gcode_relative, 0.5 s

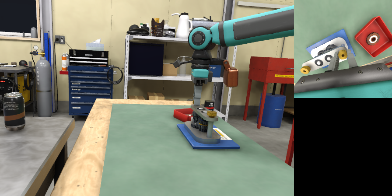R 416 -594 923, 0 0 -100, -54 -84 0, 25. Camera 951 54 1098, -44 -87 -21, -90 44 5

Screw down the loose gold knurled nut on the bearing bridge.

G91 G1 X0.1 Y0.1 Z0.0 A0.0 B0.0 C-3.6 S36.0
